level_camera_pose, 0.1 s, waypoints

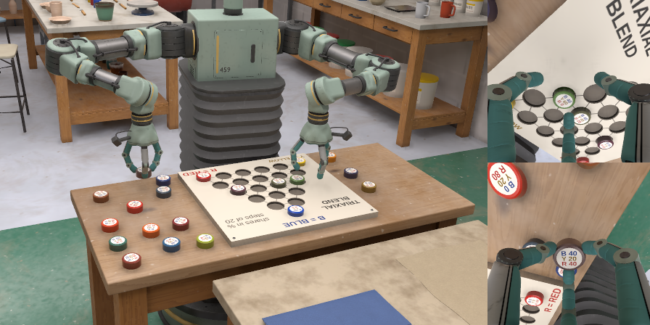R -266 788 1635, 0 100 0, -25 0 97, 40, tips 0 -27 146, 25 14 145, -24 14 145. L 237 778 1666, 0 100 0, 32 0 -95, 78, tips 0 47 146, 41 -24 146, -41 -23 146. Base. Camera 853, 2 42 91, 100 -4 0
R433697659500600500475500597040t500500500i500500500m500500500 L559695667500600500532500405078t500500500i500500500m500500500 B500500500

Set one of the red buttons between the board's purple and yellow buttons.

R461694659500600500440500580026t500514494i482490493m517490493 L577695668500600501525501403078i500501500
